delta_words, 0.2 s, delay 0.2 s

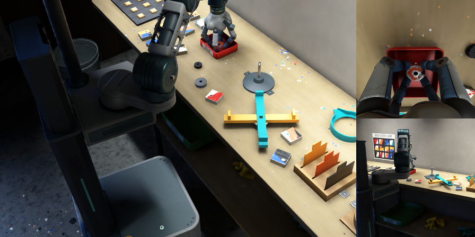R 74 1118 1517, 1 100 0, -97 0 26, 39, tips 0 -29 156, 29 0 157, 0 29 158, -29 0 157. Base. Camera 1961, -6 71 70, 100 9 0

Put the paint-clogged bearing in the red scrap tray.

R up 18 open 24t500487500i512500499m500513499r486500499 B500500500
